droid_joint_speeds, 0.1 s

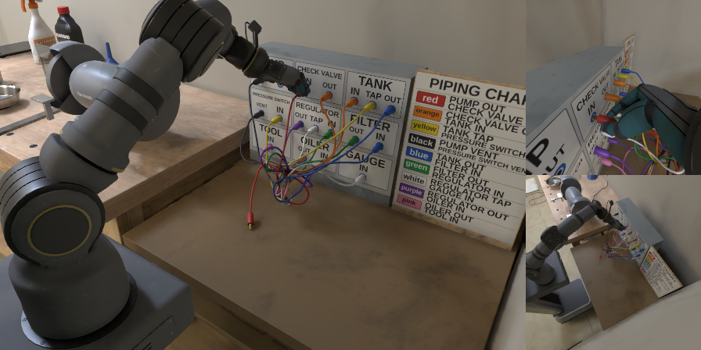R joints 19 47 54 80 85 -78 -18, 648 14 236, 70 -4 -72, -6 -100 0, 2, tips 13 28 104, 13 49 106, 6 38 53. Torso joints 543. Base. Camera -119 -444 550, 69 51 -51, 59 -81 -1

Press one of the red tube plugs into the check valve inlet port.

[-0.06, 0.04, -0.02, -0.10, 0.01, -0.06, -0.02, 1.00, 0.000, 0.000, 0.000, 0.000, 0.000, 0.000, 0.000, 0.000, 0.000, 0.000, 0.000, 0.000, 0.00]
